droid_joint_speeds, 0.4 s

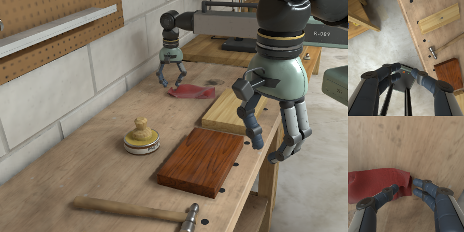R joints 44 90 270 1 -88 -17, 554 -657 54, 4 -2 -100, 89 -46 4, 30, tips 0 -24 146, 12 23 147, -12 23 147. L joints 4 112 267 1 -111 105, 690 213 306, 2 -1 -100, 32 -95 2, 21, tips 0 20 145, 12 -18 146, -12 -18 146. Torso joints 664. Camera 969 613 615, -28 -84 -47, -94 34 -5

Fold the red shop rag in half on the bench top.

[0.02, -0.07, -0.005, 0.03, 0.12, -0.02, 0.76, 0.000, 0.000, 0.000, 0.000, 0.000, 0.000, 0.000, 0.000, 0.000, 0.00, 0.00, 0.000, 0.00, 0.00, 0.00, 0.84, 0.000, 0.000, 0.000, 0.000, 0.000, 0.000, 0.000, 0.000, 0.000, 0.000]
